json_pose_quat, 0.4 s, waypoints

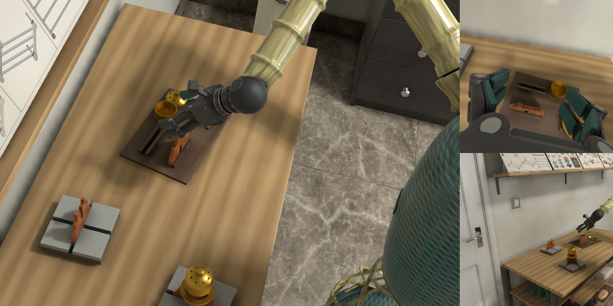R 757 -10 149, 72 -2 -69, -3 -100 0, 99. Base. Camera 300 1097 1473, 17 -62 -77, -91 -40 11
{"arm": {"position": [0.757, -0.010, 0.149], "rotation": [0.003, 0.919, -0.013, 0.393], "gripper": 0.099}, "base": [0.000, 0.000, 0.000]}

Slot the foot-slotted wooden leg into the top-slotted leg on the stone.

{"arm": {"position": [0.747, -0.008, 0.113], "rotation": [0.008, 0.919, -0.013, 0.394], "gripper": 0.072}}
